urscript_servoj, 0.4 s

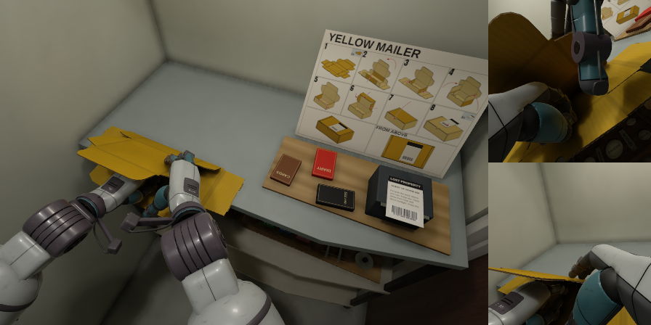R joints 19 15 -30 116 10 -52 59, 619 69 945, 24 67 -70, 97 -15 19, 119, tips 21 -14 152, 30 120 155, 6 131 154. L joints 17 31 -29 111 0 -48 26, 654 153 847, 41 2 -91, -88 28 -38, 0, tips 44 -96 117, 40 -136 150, 7 -50 80. Torso joints 555. Base. Camera 337 -177 1463, 58 9 -81, 14 -99 -1
servoj([0.3268, 0.2667, -0.5290, 2.0218, 0.1827, -0.9019, 1.0290]) # right
rq_move(0) # right
set_thumb([0.021, -0.014, 0.152]) # right
set_index([0.030, 0.120, 0.155]) # right
set_middle([0.006, 0.131, 0.154]) # right
servoj([0.3028, 0.5378, -0.5035, 1.9442, 0.0071, -0.8321, 0.4602]) # left
rq_move(255) # left
set_thumb([0.044, -0.096, 0.117]) # left
set_index([0.040, -0.136, 0.150]) # left
set_middle([0.007, -0.050, 0.080]) # left
set_torso([0.555])
set_base([0.000, 0.000, 0.0000])

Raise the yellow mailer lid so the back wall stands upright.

servoj([0.2952, 0.2600, -0.5361, 2.0195, 0.1441, -0.8615, 1.0243]) # right
rq_move(25) # right
set_index([0.030, 0.122, 0.155]) # right
set_middle([0.005, 0.127, 0.155]) # right
servoj([0.3160, 0.5386, -0.5135, 1.9344, 0.0199, -0.8604, 0.4502]) # left
set_thumb([0.043, -0.095, 0.118]) # left
set_index([0.039, -0.123, 0.154]) # left
set_base([0.000, 0.000, -0.0001])
